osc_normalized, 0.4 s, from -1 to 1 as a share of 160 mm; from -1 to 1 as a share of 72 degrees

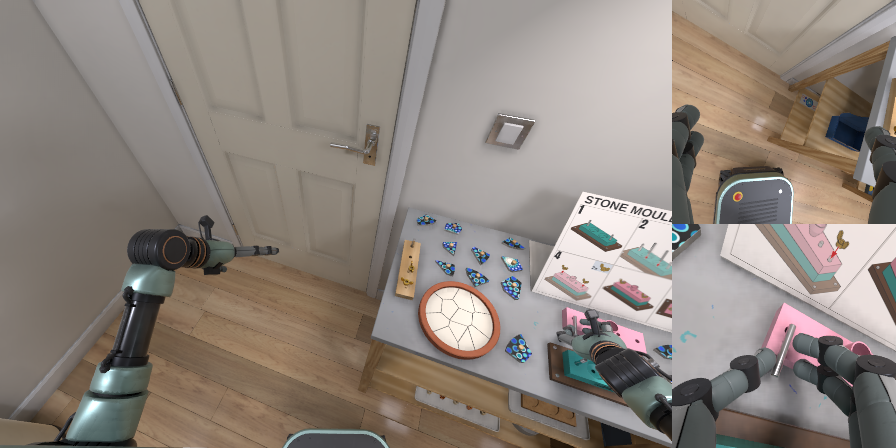R 401 -602 47, 61 -35 -70, -1 -90 44, 13, tips 0 -15 144, 12 15 145, -12 15 145. L 513 221 181, 45 -34 -83, 2 -92 39, 126, tips 0 75 145, 12 -74 147, -12 -74 147. Base. Camera 128 0 802, 62 1 -78, 1 -100 0

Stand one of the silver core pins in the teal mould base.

[0.001, 0.003, -0.071, 0.000, 0.000, 0.000, 0.78, 0.000, -0.025, 0.014, 0.000, 0.011, 0.011, 0.000, 0.011, 0.011, 0.000, 0.000, 0.000, 0.000, 0.000, 0.000, -1.00, 0.000, 0.000, 0.000, 0.000, 0.000, 0.000, 0.000, 0.000, 0.000, 0.000, 0.000, 0.000]
